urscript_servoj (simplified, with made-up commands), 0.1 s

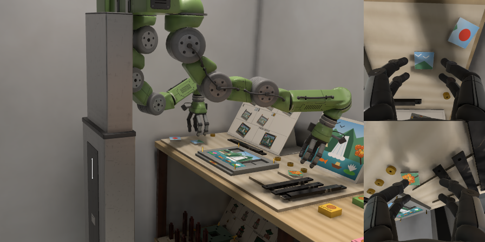R joints 15 38 33 20 133 143 -121, 569 -291 96, -29 23 -93, -63 -78 0, 61, tips 19 -39 147, 18 38 147, -18 39 146, -18 -39 146. L joints 18 -21 58 75 122 145 14, 431 308 75, 0 0 -100, 0 100 0, 66, tips 19 41 147, 18 -41 147, -18 -41 147, -18 41 147. Torso joints 711. Base. Camera -560 -1414 581, 45 86 -22, 89 -46 3
right: servoj([0.2659, 0.6591, 0.5770, 0.3475, 2.3234, 2.4945, -2.1092])
right: rq_move(131)
right: set_thumb([0.019, -0.039, 0.147])
right: set_index([0.018, 0.038, 0.147])
right: set_middle([-0.018, 0.039, 0.146])
right: set_ring([-0.018, -0.039, 0.146])
left: servoj([0.3084, -0.3750, 1.0143, 1.3112, 2.1316, 2.5336, 0.2512])
left: rq_move(122)
left: set_thumb([0.019, 0.041, 0.147])
left: set_index([0.018, -0.041, 0.147])
left: set_middle([-0.018, -0.041, 0.147])
left: set_ring([-0.018, 0.041, 0.147])
set_torso([0.711])
set_base([0.000, 0.000, 0.0000])

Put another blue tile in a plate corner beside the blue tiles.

right: servoj([0.2657, 0.6606, 0.5751, 0.3474, 2.3240, 2.4937, -2.1086])
right: set_index([0.018, 0.039, 0.147])
left: servoj([0.3071, -0.3429, 0.9181, 1.3334, 2.1953, 2.4495, 0.3166])
left: rq_move(120)
left: set_thumb([0.019, 0.040, 0.147])
left: set_index([0.018, -0.042, 0.147])
left: set_middle([-0.018, -0.042, 0.147])
left: set_ring([-0.018, 0.040, 0.147])
